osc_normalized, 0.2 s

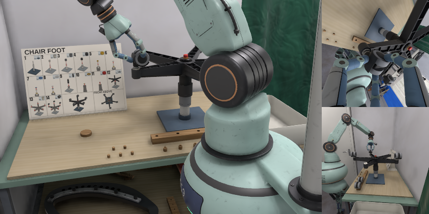R 133 -443 328, -54 -1 -84, -84 -2 54, 44, tips 0 -26 145, 27 16 146, -28 16 146. Base. Camera 294 576 581, -21 -89 -40, -97 24 -2

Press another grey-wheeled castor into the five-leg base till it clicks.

[0.000, 0.000, 0.000, 0.000, 0.000, 0.000, 0.60, 0.000, -0.008, 0.004, 0.000, 0.000, 0.000, 0.000, 0.000, 0.000, 0.000, 0.000, 0.000]
